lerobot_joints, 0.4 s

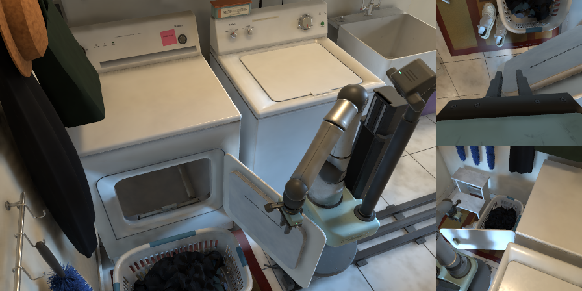R joints -22 -1 8 132 -2 47 33, 333 164 723, 4 -1 -100, -2 -100 1, 26. Torso joints 222. Base. Camera 806 782 1851, -23 -69 -69, -95 32 0
{"j1.pos": -22.3, "j2.pos": -1.0, "j3.pos": 7.9, "j4.pos": 131.8, "j5.pos": -2.1, "j6.pos": 47.3, "j7.pos": 32.6, "grip.pos": 24, "t1.pos": 221.8, "forward.pos": 0.0, "left.pos": 0.0, "turn_left.pos": 0.0}

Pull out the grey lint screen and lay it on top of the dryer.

{"j1.pos": -18.1, "j2.pos": 7.8, "j3.pos": 3.6, "j4.pos": 125.5, "j5.pos": -10.0, "j6.pos": 39.2, "j7.pos": 35.1, "grip.pos": 24, "t1.pos": 221.8, "forward.pos": 0.0, "left.pos": 0.0, "turn_left.pos": 0.0}
